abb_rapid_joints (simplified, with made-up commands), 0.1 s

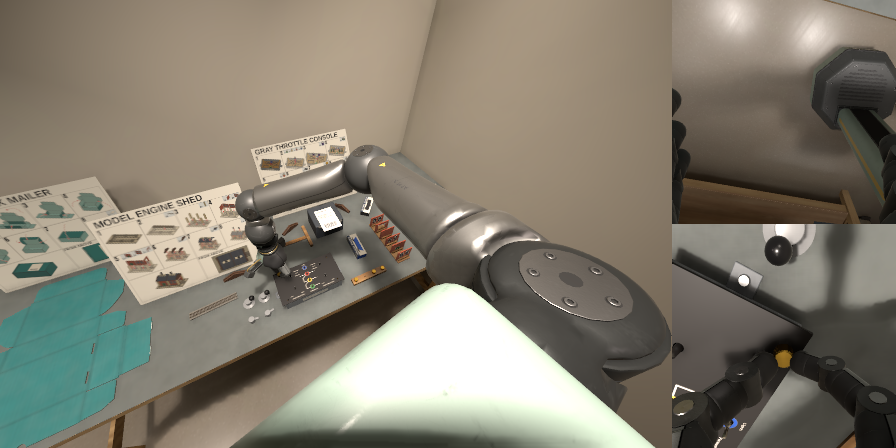R joints 79 19 -104 81 -72 -8 128, 540 -99 59, 1 -2 -100, 92 40 0, 7, tips 0 -13 145, 23 84 142, 0 12 146, -23 89 140. L joints 12 146 -26 128 -47 37 -146, 317 483 383, 0 0 -100, 0 -100 0, 126, tips 0 76 145, 23 -74 147, 0 -74 147, -23 -74 147. Torso joints 868. Base. Head -34 49. Camera 119 -44 741, 54 -37 -75, -57 -82 0
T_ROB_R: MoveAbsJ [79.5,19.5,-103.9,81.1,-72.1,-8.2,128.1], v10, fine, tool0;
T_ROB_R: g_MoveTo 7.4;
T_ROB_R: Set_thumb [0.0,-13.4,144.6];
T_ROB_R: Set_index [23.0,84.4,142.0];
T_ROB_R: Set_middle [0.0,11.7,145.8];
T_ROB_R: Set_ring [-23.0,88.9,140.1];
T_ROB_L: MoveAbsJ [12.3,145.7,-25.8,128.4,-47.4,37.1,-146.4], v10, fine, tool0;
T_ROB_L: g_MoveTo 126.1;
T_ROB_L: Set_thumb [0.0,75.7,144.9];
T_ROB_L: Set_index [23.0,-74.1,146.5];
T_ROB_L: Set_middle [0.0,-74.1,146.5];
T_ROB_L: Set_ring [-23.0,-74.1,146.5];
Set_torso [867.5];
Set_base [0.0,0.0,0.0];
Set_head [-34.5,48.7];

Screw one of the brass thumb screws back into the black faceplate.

T_ROB_R: MoveAbsJ [77.2,19.7,-100.0,80.5,-74.5,-10.3,151.8], v200, fine, tool0;
T_ROB_R: g_MoveTo 0.0;
T_ROB_R: Set_thumb [0.0,-6.8,141.9];
T_ROB_R: Set_index [23.0,82.5,143.0];
T_ROB_R: Set_middle [0.0,2.7,142.3];
T_ROB_R: Set_ring [-23.0,89.5,139.8];
T_ROB_L: MoveAbsJ [12.3,145.8,-25.7,128.2,-47.5,37.4,-146.5], v10, fine, tool0;
Set_torso [866.2];
Set_base [0.0,0.1,0.0];
